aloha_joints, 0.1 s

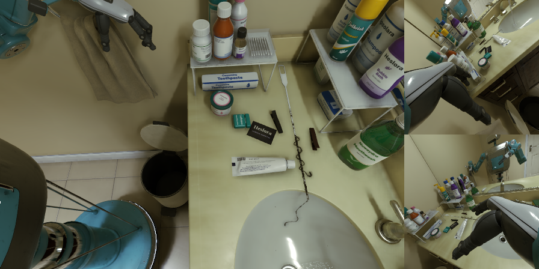R joints 38 21 -12 111 -119 75 -127, 512 -79 1122, -9 86 -50, 100 8 -4, 96, tips 15 -12 123, 21 106 124, 4 106 125. L joints -15 47 47 136 62 -94 10, 330 435 1043, 0 0 -100, -100 0 0, 92, tips 15 12 123, 19 -106 124, 4 -84 123. Torso joints 353. Camera 507 -19 1397, -1 47 -88, 100 -4 -3
[-0.259, 0.819, 0.813, 2.372, 1.085, -1.637, 0.180, 0.95, 0.015, 0.012, 0.123, 0.019, -0.106, 0.124, 0.004, -0.084, 0.123, 0.658, 0.359, -0.209, 1.943, -2.074, 1.316, -2.211, 1.00, 0.015, -0.012, 0.123, 0.021, 0.106, 0.124, 0.004, 0.106, 0.125, 0.353]

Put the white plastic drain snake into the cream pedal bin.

[-0.258, 0.819, 0.813, 2.372, 1.086, -1.637, 0.180, 0.74, 0.015, 0.012, 0.123, 0.016, -0.106, 0.124, 0.006, -0.043, 0.079, 0.658, 0.359, -0.209, 1.943, -2.074, 1.315, -2.211, 1.00, 0.015, -0.012, 0.123, 0.021, 0.106, 0.124, 0.004, 0.106, 0.125, 0.353]
